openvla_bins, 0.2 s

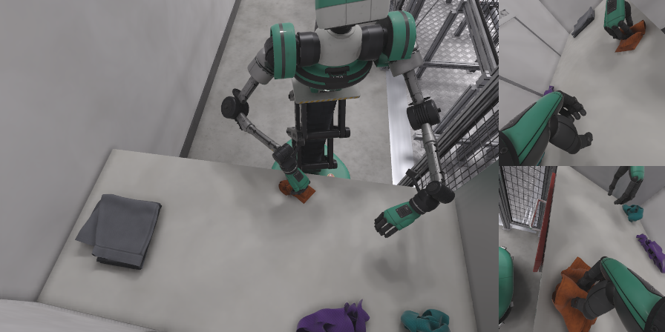R 205 84 1189, -4 39 92, 75 62 -23, 11, tips 15 23 125, 21 49 125, 4 49 126, -13 49 123, -27 49 110. L 494 212 1010, 5 60 80, 96 -25 12, 34, tips 15 -22 124, 21 -71 125, 4 -71 125, -13 -72 122, -28 -74 109. Base. Camera 1950, -8 -49 -87

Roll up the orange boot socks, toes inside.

128 128 128 128 128 128 0 128 128 128 128 128 128 128 128 128 128 128 128 128 128 128 128 128 128 128 128 128 90 128 128 128 128 128 128 128 128 128 128 128 128 128 128 128 128 128 128
